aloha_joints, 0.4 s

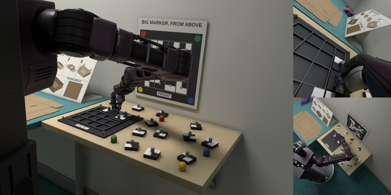R joints 68 51 -91 101 71 -37 -1, 497 -118 35, 3 -1 -100, 59 80 1, 5, tips 13 30 105, 20 47 105, 5 49 106, -8 35 49, -18 34 45. Torso joints 643. Base. Camera -483 -465 404, 94 21 -28, 23 -97 6
[1.184, 0.882, -1.596, 1.757, 1.238, -0.649, -0.012, 0.07, 0.013, 0.030, 0.105, 0.020, 0.047, 0.105, 0.005, 0.049, 0.106, -0.008, 0.035, 0.049, -0.018, 0.034, 0.045, 0.643, 0.000, 0.000, 0.000]

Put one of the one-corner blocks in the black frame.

[1.203, 0.892, -1.586, 1.772, 1.251, -0.672, -0.002, 0.27, 0.013, 0.020, 0.104, 0.020, 0.058, 0.105, 0.005, 0.059, 0.105, -0.008, 0.034, 0.051, -0.018, 0.034, 0.046, 0.643, 0.000, 0.000, 0.000]
